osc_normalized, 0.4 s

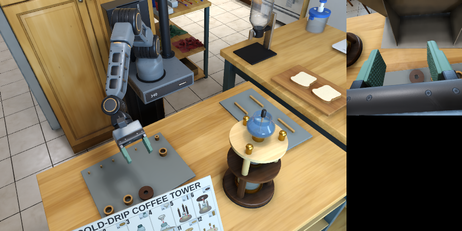R 625 -309 1122, 88 3 -47, 3 -100 -1, 67. Base. Camera 1201 -455 1837, -65 32 -69, 50 86 -7

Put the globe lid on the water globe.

[-0.001, -0.040, -0.574, -0.004, 0.023, -0.037, -0.42, 0.000, 0.000, 0.000]
